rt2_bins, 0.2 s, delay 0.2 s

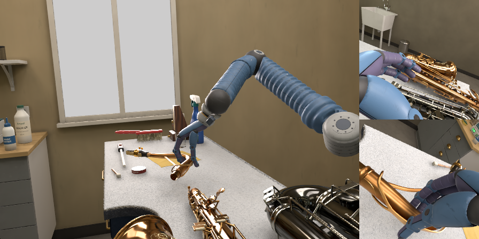R 339 -708 90, 7 2 -100, 22 -98 0, 31, tips 14 20 145, 22 65 143, 6 65 143, -10 73 138. L 540 5 347, -10 -87 -49, -99 14 -4, 116, tips 15 27 139, 23 -111 142, 6 -111 142, -11 -111 137. Camera 1252 -172 415, -84 -52 -16, -52 85 -5

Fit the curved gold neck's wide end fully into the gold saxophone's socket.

0 125 124 119 126 130 156 221 128 128 128 128 128 128 128 128 128 128 128 128 128 128 128 128 128 128 0 128 128 128 128 128 128 128 128 128 128 128 128
